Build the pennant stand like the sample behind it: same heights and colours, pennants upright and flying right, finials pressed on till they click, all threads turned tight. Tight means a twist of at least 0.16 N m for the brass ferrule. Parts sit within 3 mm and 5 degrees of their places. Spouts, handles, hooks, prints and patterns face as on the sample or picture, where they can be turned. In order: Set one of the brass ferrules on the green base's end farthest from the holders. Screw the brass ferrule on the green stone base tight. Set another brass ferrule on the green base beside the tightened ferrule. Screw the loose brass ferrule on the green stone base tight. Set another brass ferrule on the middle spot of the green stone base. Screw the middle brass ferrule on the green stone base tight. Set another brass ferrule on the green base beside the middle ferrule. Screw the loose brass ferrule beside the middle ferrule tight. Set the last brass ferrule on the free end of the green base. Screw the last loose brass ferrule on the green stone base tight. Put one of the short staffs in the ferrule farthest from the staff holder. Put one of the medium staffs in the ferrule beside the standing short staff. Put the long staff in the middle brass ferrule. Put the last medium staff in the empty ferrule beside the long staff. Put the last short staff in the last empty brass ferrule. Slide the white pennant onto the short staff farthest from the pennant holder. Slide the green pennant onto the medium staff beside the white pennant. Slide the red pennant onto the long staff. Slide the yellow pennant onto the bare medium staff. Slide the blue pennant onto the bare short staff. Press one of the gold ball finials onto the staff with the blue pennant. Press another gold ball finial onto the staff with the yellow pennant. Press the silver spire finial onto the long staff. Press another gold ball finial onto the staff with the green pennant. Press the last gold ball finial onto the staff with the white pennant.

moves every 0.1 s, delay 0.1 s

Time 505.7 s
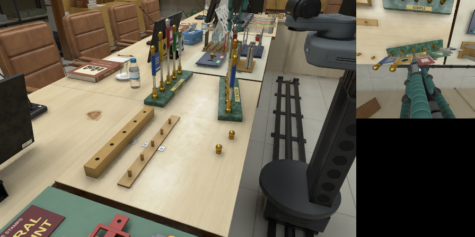C531 R562549518496600500459498591035e621459520

hold
hold
R500490500
R498480501500500500505
R488476501
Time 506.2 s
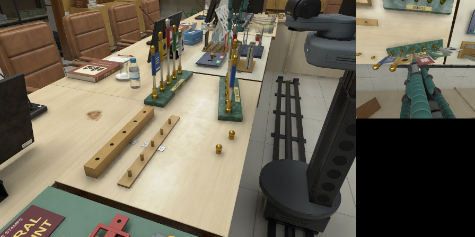C531 R562547518496600500459498591035e622459520

R476479501500499499500
R464491499500498499500
R459504493500497499500
R468517480500497500500
R481525467500497501500
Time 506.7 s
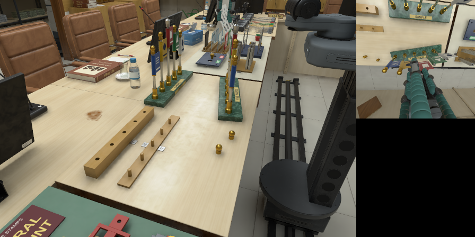C531 R549540517498600500457499590040e609461520

R491530458500497501500
R495533454500497501500
R496534454500497501500
R496534454500497500500
R497534453500497500500
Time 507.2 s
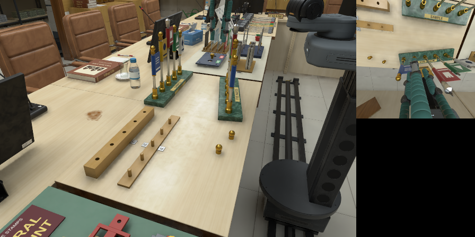C531 R543556497498600500452499588040e599464509

R496534453500497500500
R497533453499497501500
R496533454499497501500
R497534454499497500500
R496534453499497500500
